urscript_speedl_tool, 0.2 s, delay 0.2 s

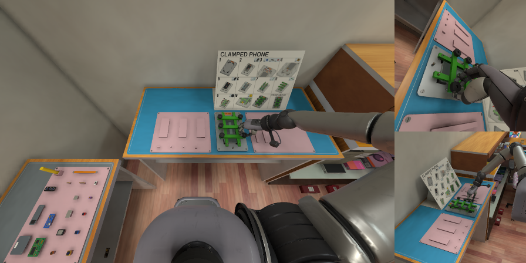R 227 548 311, 0 100 0, -87 0 50, 15, tips 6 27 104, 20 53 105, 4 55 105, -8 36 47. Base. Head 0 59. Camera 603, 0 86 51, 100 0 0

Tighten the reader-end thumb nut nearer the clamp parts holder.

speedl(in_tool([-0.003, 0.001, 0.005, -0.01, 0.01, 0.28]), a=5)
rq_move(254)
set_thumb([0.000, 0.000, 0.000])
set_index([0.000, 0.000, 0.000])
set_middle([0.000, 0.005, 0.001])
set_ring([0.000, 0.000, 0.000])
set_base([0.000, 0.000, 0.00])
set_head([0.00, 0.00])
